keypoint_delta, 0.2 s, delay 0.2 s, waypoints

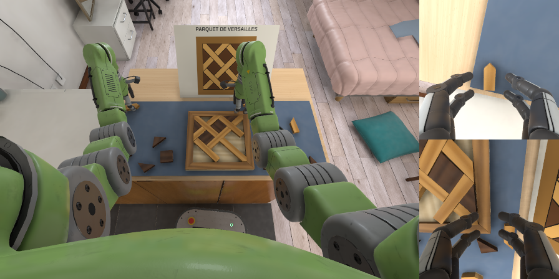R 131 685 486, 0 100 -6, 0 6 100, 33, tips 19 -25 146, 18 24 147, -18 25 146, -18 -25 146. L -359 702 515, 0 100 0, 24 0 -97, 57, tips 18 37 147, 18 -37 147, -18 -36 147, -18 36 147. Base. Head 5 64. Camera 755, 0 90 43, 100 0 0

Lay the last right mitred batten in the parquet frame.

R546514538500504510500498519t500500500i500500500m500500500r500499500 L500500500502500496500500505t500500500i500500500r500501500 B501500500 E499499
